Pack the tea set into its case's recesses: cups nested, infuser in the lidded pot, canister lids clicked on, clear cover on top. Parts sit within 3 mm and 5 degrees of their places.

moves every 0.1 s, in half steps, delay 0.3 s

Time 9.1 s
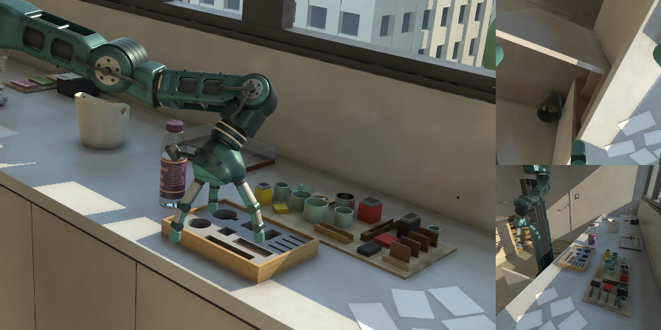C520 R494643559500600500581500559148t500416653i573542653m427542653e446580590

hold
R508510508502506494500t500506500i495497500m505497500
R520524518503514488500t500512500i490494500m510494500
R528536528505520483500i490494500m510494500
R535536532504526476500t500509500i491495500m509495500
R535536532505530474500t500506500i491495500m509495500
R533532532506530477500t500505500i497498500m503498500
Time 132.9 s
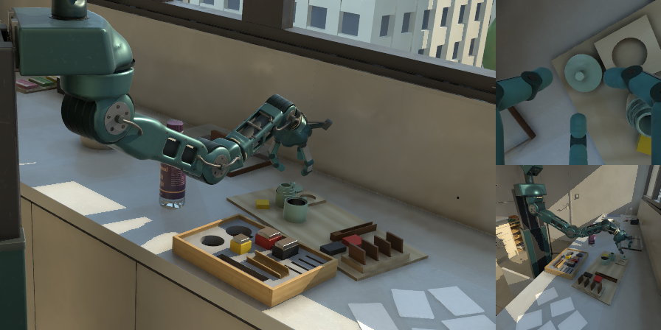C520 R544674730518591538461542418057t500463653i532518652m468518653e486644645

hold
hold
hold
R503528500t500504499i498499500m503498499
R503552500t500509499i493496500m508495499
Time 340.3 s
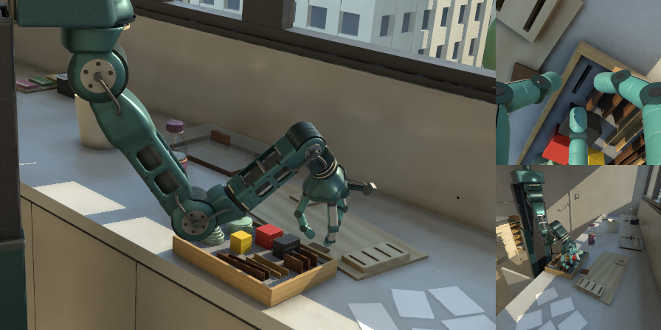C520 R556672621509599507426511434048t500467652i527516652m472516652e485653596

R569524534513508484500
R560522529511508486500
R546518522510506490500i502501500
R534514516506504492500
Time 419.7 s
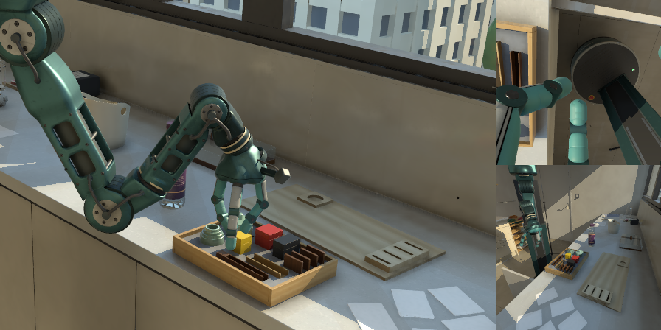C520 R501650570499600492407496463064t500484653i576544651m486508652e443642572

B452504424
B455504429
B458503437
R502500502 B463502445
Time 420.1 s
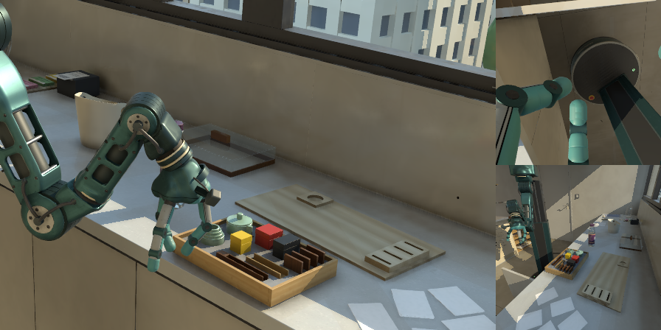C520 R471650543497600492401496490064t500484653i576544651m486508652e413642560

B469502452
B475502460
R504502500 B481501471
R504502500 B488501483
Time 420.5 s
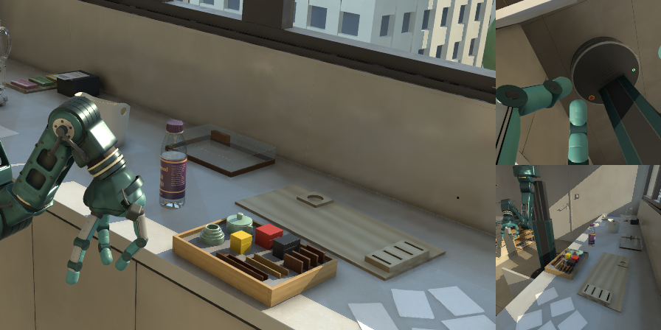C520 R449649531496600493400496507064t500484653i576544651m486508652e398642558

B495501492
R504502500 B499501500
B500501508
B500501516
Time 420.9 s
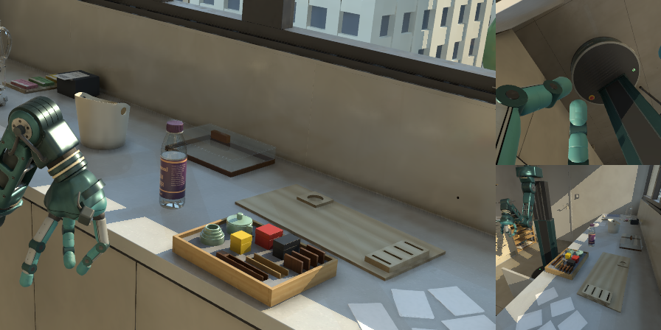C520 R436649527495600493401496516064t500484653i576544651m486508652e387642557

B500501525
R500498504 B500501534
B500501541
R502500502500498500500 B500501548
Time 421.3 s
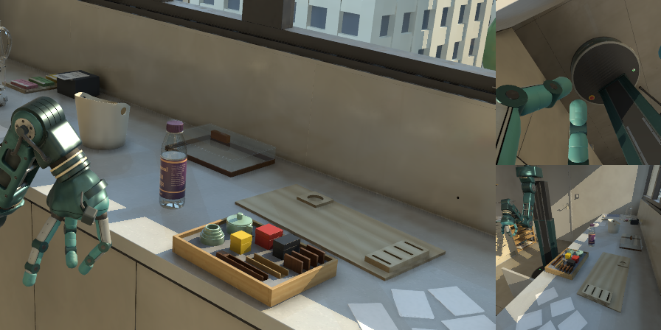C520 R438650529495600493401496514064t500484653i576544651m486508652e388642559

B500501555
B500501561
B500501566
B500501571
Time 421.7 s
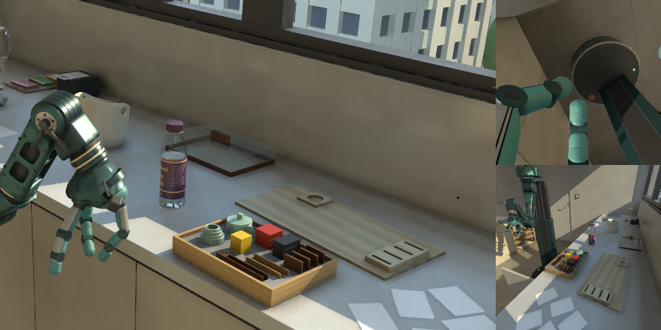C520 R445650543496600492400496499064t500484653i576544651m486508652e392642567

B499501576
B499501580
B499501582
R499500502 B500501585
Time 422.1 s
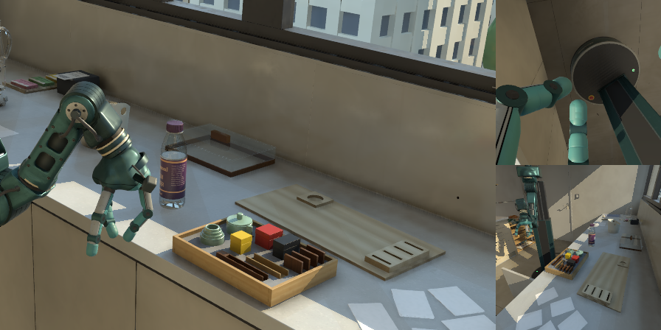C520 R453650565497600492402496479064t500484653i576544651m486508652e396642578

B499501586
B499501586
B499501586
B499501586
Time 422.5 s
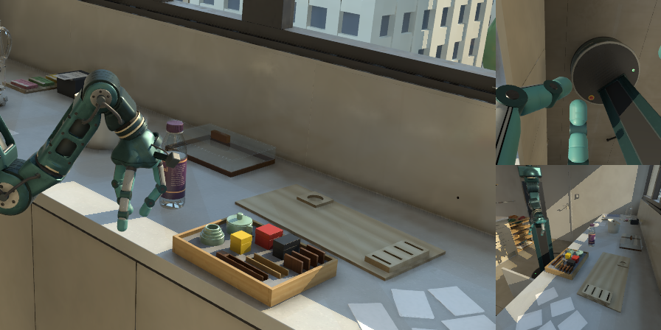C520 R455650593499600491410496456064t500484653i576544651m486508652e397642592

B499501584
B499501581
B499501578
B499501574
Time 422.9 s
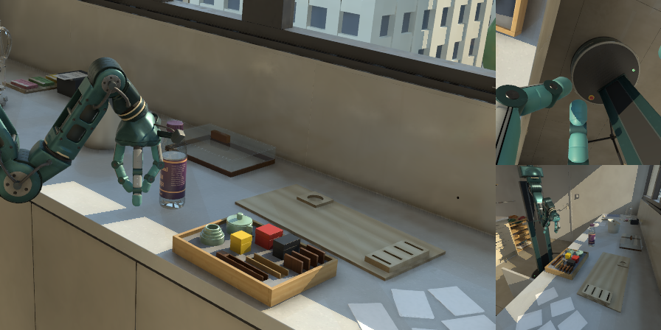C520 R452650618501600491422496438064t500484653i576544651m486508652e396642602

B499502570
B499502564
B499502558
B499502552
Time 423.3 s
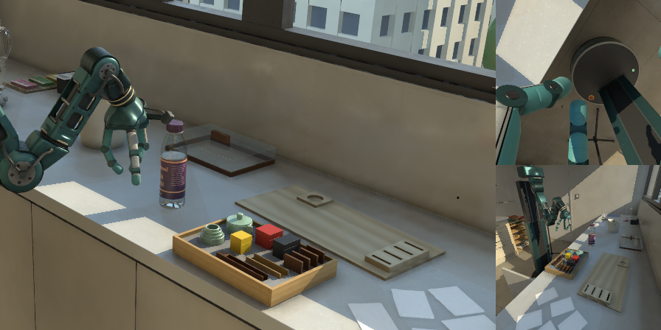C520 R441650645503600492440496420064t500484653i576544651m486508652e390642617

R502498499 B499502545
B499502538
R501500497 B499502531
B499502523
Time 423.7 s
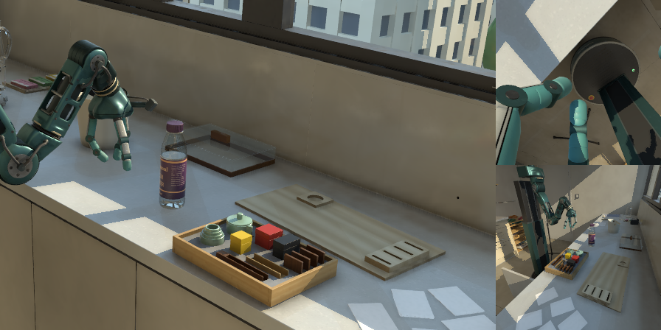C520 R430650661505600493454496411064t500484653i576544651m486508652e385642625

B499502515
R501500498 B499502507
B504502509
B514502521
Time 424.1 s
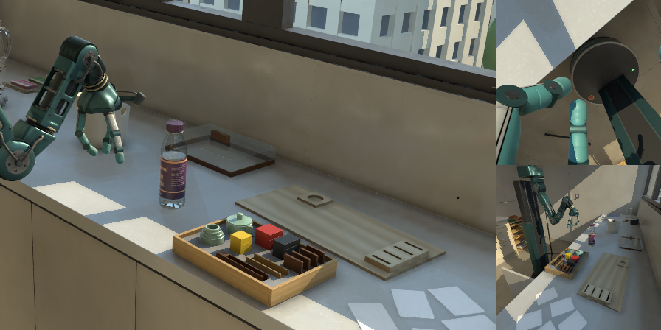C520 R424650668505600493462496408064t500484653i576544651m486508652e382642628

R501500504 B527503536
B538503544
B545503550
R503504508 B548503556
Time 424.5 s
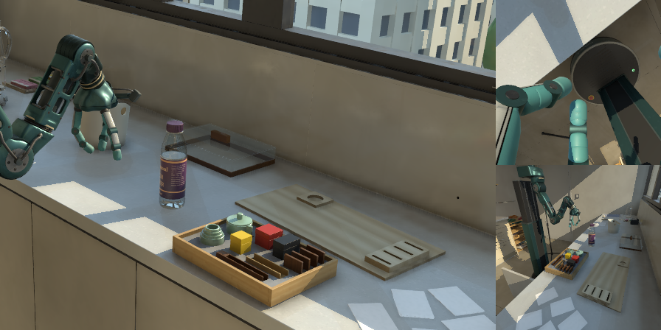C520 R420649675506600494468496405064t500484653i576544651m486508652e383642635

B547503558
B542503553
B534502542
B523501526
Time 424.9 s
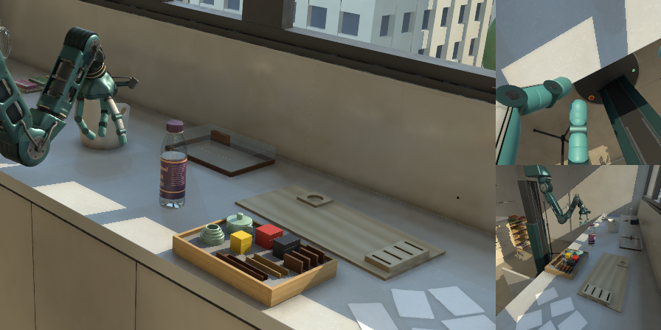C520 R417650704507600495485496401064t500484653i576544651m486508652e386642658

B510500508
R503498492
R501496490
hold
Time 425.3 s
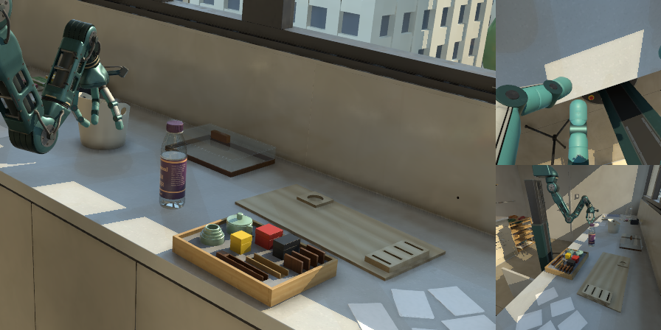C520 R410650723507600495498495400064t500484653i576544651m486508652e386642670

hold
hold
hold
hold
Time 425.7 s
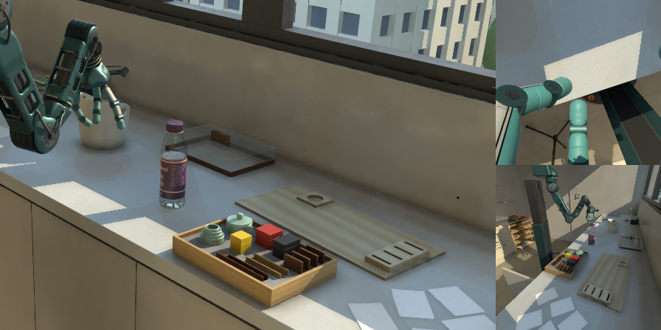C520 R411649721507600496497496400064t500484653i576544651m486508652e386642669

hold
hold
hold
E496500
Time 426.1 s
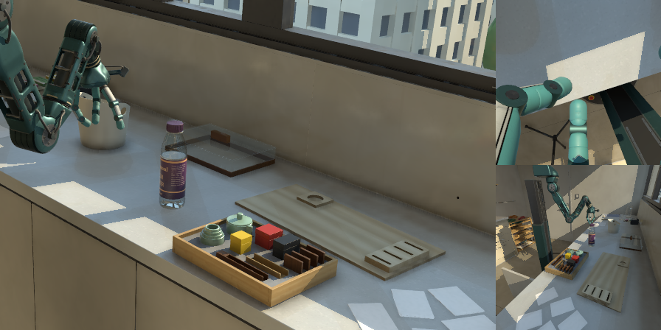C520 R410650722507600495497496400064t500484653i576544651m486508652e386642669

E479500
E450500
E415500
E384500
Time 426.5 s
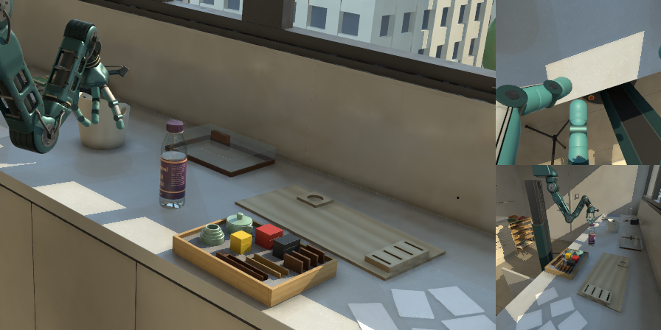C520 R410650722507600496497496400064t500484653i576544651m486508652e386642669

E361500
E348500
E347500
E357500
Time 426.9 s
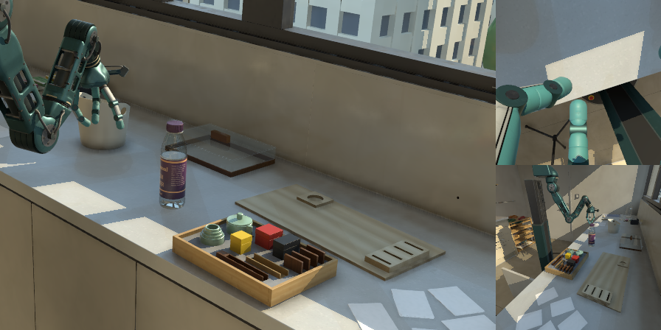C520 R410649722507600496497496400064t500484653i576544651m486508652e386642669

E379500
E409500
E445500
hold
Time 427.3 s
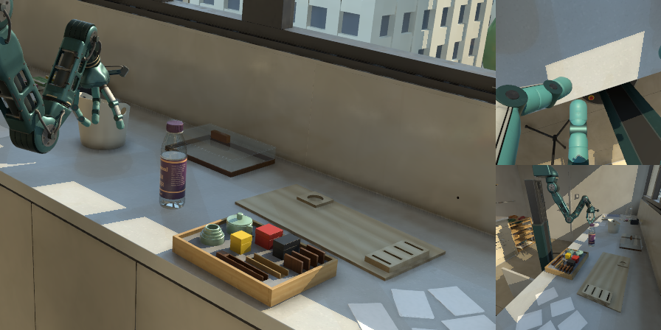C520 R410650722507600496497496400064t500484653i576544651m486508652e386642669

hold
hold
hold
hold
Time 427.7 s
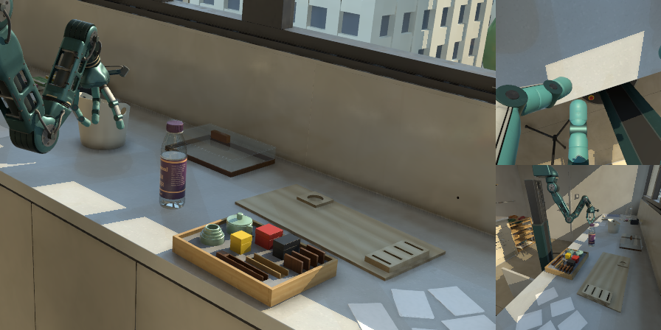C520 R410650722507600496497496400064t500484653i576544651m486508652e386642669

hold
B501500501
B509500510
B523500524
B534501534
R503506513 B534501533
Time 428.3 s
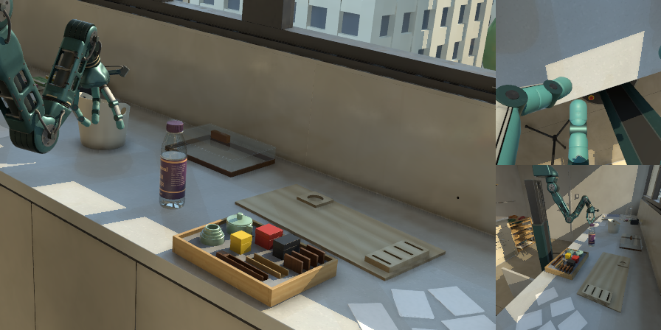C520 R410649722507600496497496400064t500484653i576544651m486508652e386642671

B523500521
hold
hold
R496490479
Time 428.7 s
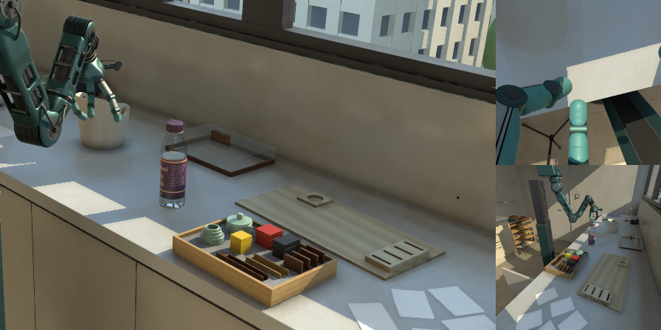C520 R405650740508600496507495400064t500484653i576544651m486508652e386642685

hold
hold
hold
hold
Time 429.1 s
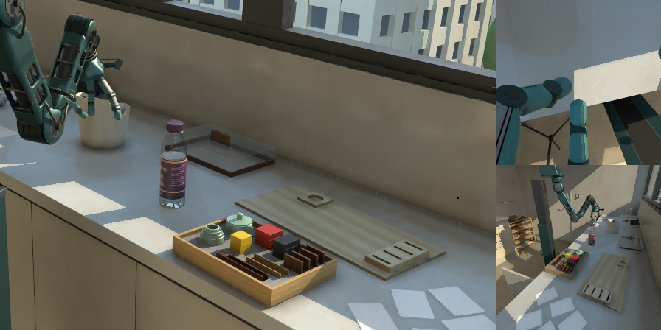C520 R405649738508600497507496400064t500484653i576544651m486508652e386642684

hold
hold
hold
R521494520504504498500
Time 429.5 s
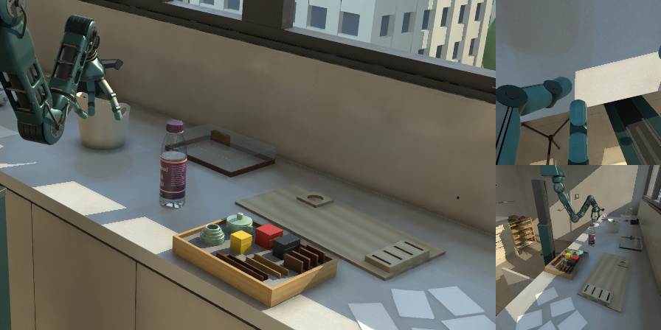C520 R405650740508600496507495400064t500484653i576544651m486508652e386642684

R545486538509508493500
R566474553513512489500
R578468561516512489500
R585464565519512488500
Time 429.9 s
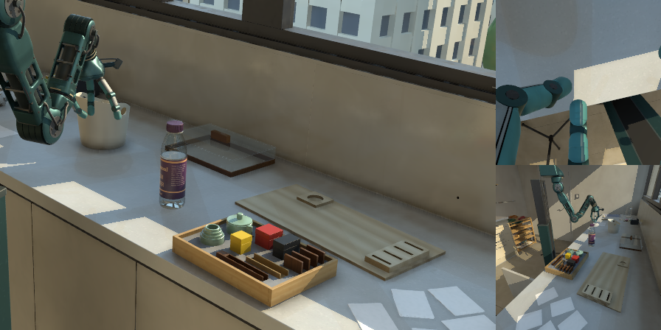C520 R406649740508600497506497400064t500484653i576544651m486508652e386641685

R585466567521512489500
R585466567522510487500
R586466570522510487500
R586466570521510489500
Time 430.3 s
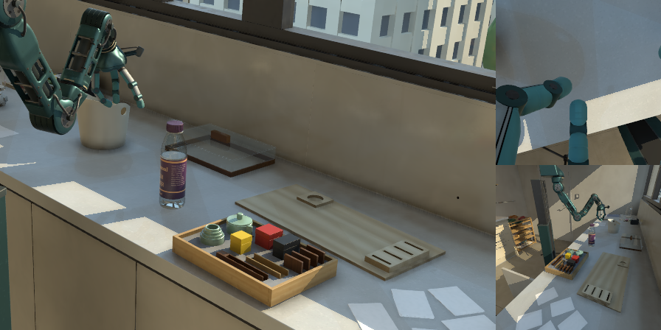C520 R424642754517598508497509400064t500484653i576544651m486508652e395635693

R587466568519508488500
R585466567522506487500
R585466567522506487500
R584466569521506489500
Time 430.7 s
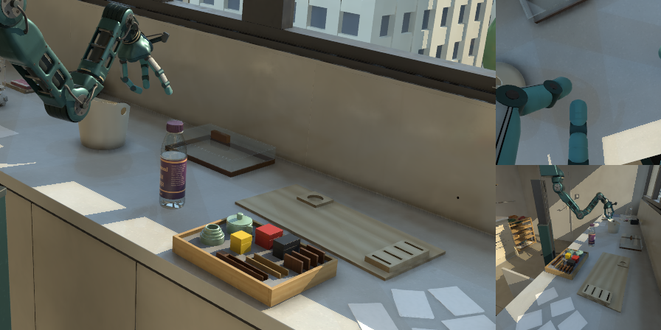C520 R442635769525595520491523403064t500484653i576544651m486508652e402628700

R586466570521506489500
R586466570521504489500
R585466567521504489500
R582468565521504489500
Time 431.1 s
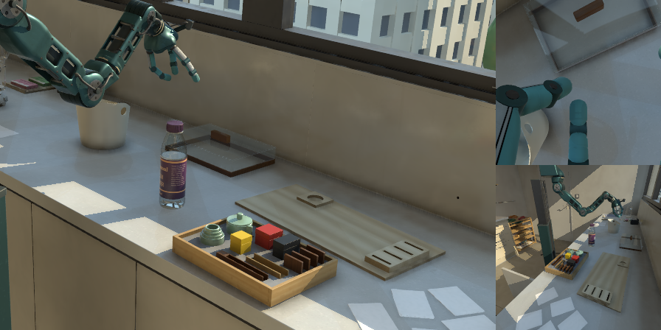C520 R459629782533590530489535407064t500484653i576544651m486508652e408621704

R573470560519504488500
R558476547515502490500
R541484534511502493500
R521492520
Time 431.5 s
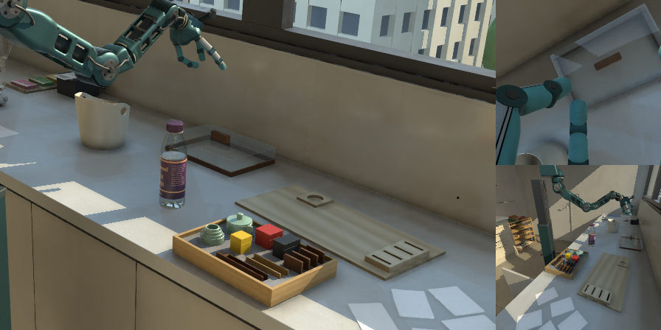C520 R477622797540582540489548413064t500484653i576544651m486508652e416609709

R505496508503500499500
hold
hold
R500502500
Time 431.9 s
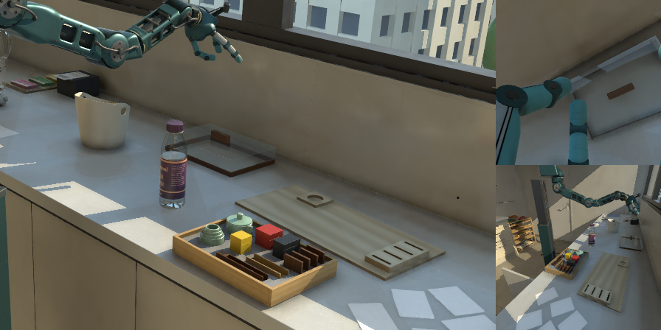C520 R486618804545577546490555417064t500484653i576544651m486508652e420599713

R500506500e500508500
R500516500e500518500
R500528500e500530500
R500540500e500538500
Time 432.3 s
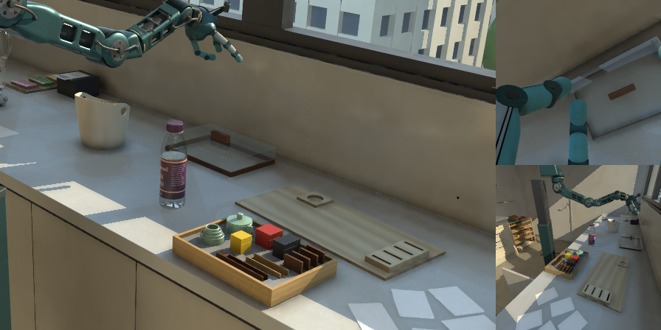C520 R486618804544577546490555417064t500484653i576544651m486508652e420599712

R500550500e498546499
R500556500e498550499
R500554500e498550499
R499546502e500546500
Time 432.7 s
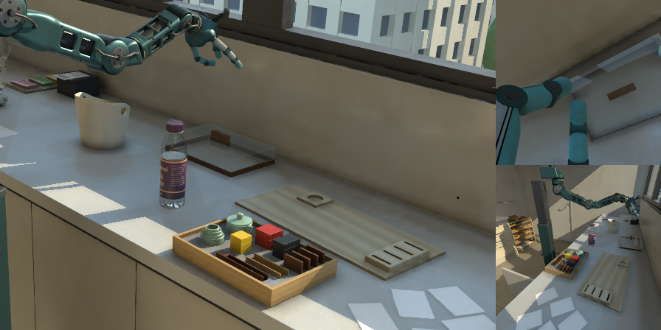C520 R486625804544577546490555417064t500484653i576544651m486508652e420607712

R499546502e500546500
R500544500e500546500
R500544500e500546500
R500546500e500548500
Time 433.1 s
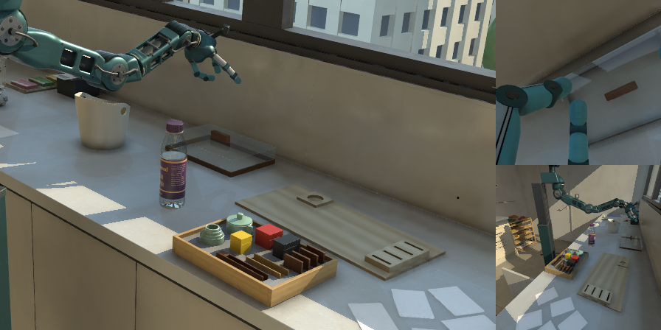C520 R486636804544577546490555417064t500484653i576544651m486508652e420617712

R500546500e500548500
R500546500e500548500
R500544500e500546500
R500546500e500548500
